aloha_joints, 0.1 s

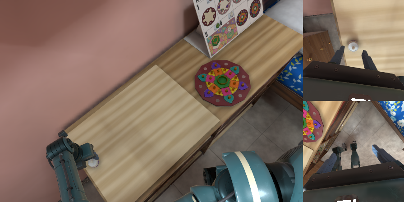R joints 106 52 -89 120 -75 97 -110, 371 -189 1053, 0 0 -100, 0 -100 0, 110. L joints 82 112 -98 83 96 -75 -11, 199 684 892, 1 -1 -100, 33 -95 1, 54. Torso joints 389. Base. Camera 45 357 1668, 44 8 -89, -5 -99 -11
[1.427, 1.954, -1.705, 1.450, 1.673, -1.303, -0.190, 0.49, 1.842, 0.909, -1.546, 2.103, -1.304, 1.690, -1.929, 1.00, 0.389, 0.000, 0.000, 0.000]

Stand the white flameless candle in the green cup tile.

[1.426, 1.948, -1.724, 1.445, 1.677, -1.283, -0.192, 0.43, 1.842, 0.908, -1.546, 2.103, -1.304, 1.690, -1.928, 1.00, 0.389, 0.000, 0.000, 0.000]
